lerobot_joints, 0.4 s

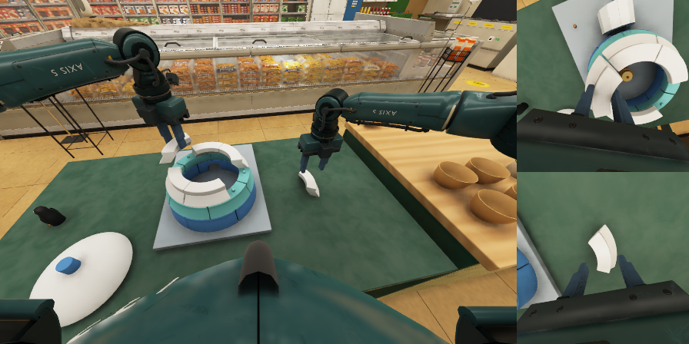R joints 99 35 -108 88 -82 77 40, 511 -176 89, 0 0 -100, 20 -98 0, 54. L joints 105 44 -97 92 -79 94 27, 497 226 200, 0 0 -100, -35 -94 0, 32. Torso joints 371. Base. Head 0 46. Camera 110 0 480, 70 0 -72, 0 -100 0
{"right_j1.pos": 98.7, "right_j2.pos": 35.2, "right_j3.pos": -107.8, "right_j4.pos": 88.4, "right_j5.pos": -82.4, "right_j6.pos": 77.5, "right_j7.pos": 39.6, "right_grip.pos": 49, "left_j1.pos": 105.0, "left_j2.pos": 44.3, "left_j3.pos": -96.5, "left_j4.pos": 91.6, "left_j5.pos": -79.3, "left_j6.pos": 93.7, "left_j7.pos": 26.6, "left_grip.pos": 29, "t1.pos": 370.7, "forward.pos": 0.0, "left.pos": 0.0, "turn_left.pos": 0.0, "pan.pos": 0.0, "tilt.pos": 45.8}

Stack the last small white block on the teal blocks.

{"right_j1.pos": 98.7, "right_j2.pos": 35.1, "right_j3.pos": -107.8, "right_j4.pos": 88.4, "right_j5.pos": -82.4, "right_j6.pos": 77.5, "right_j7.pos": 39.8, "right_grip.pos": 49, "left_j1.pos": 104.6, "left_j2.pos": 44.8, "left_j3.pos": -96.6, "left_j4.pos": 91.8, "left_j5.pos": -79.6, "left_j6.pos": 93.2, "left_j7.pos": 26.3, "left_grip.pos": 0, "t1.pos": 370.7, "forward.pos": 0.1, "left.pos": -0.1, "turn_left.pos": 0.0, "pan.pos": 0.1, "tilt.pos": 45.8}
